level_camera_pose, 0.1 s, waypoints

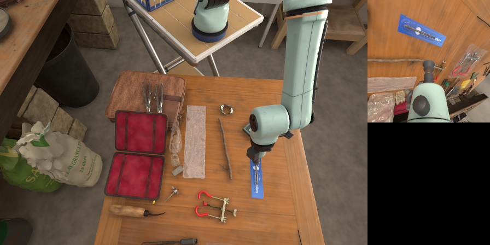R 247 633 150, 12 93 -34, 51 -35 -78, 40. Camera 757, 0 90 43, 100 0 0
R562658287512593466551465422040

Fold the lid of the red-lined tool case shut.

R554647293510585448542449425040
